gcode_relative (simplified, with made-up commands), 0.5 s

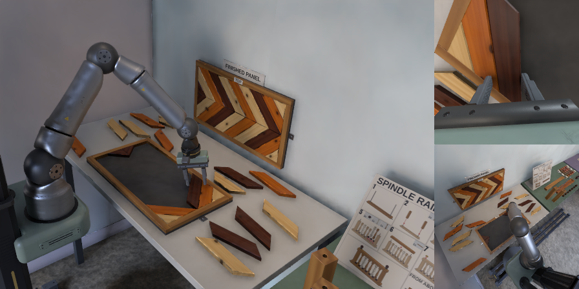R 516 -173 27, 12 -13 -98, -68 71 -18, 53. Base. Camera -322 -1102 888, 62 62 -49, 73 -68 6

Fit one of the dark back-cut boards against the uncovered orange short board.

G91 G1 X-2.1 Y-4.3 Z19.3 A0.6 B0.7 C1.3 S53.2
